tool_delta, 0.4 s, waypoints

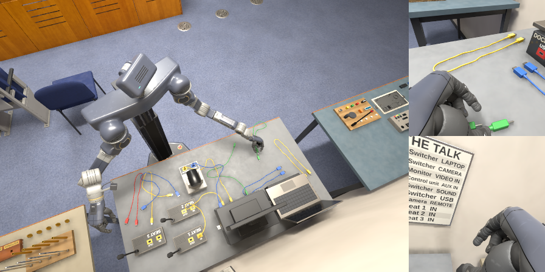R -413 1000 32, 30 88 -36, -12 -34 -93, 16, tips 15 25 124, 15 69 125, 6 43 74, -10 40 66, -21 39 59. L 396 1422 551, 17 79 -59, -96 0 -27, 13, tips 15 -27 124, 15 -66 125, 6 -44 74, -10 -40 66, -22 -39 59. Base. Camera 1477, 0 90 43, 100 0 0

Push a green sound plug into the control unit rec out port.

R500500500500500500501t500500500i500500500m500500500r500500500l499500500 L500501523499500501501t500500499i500500500m500500499r500500500l500500499 B500500500
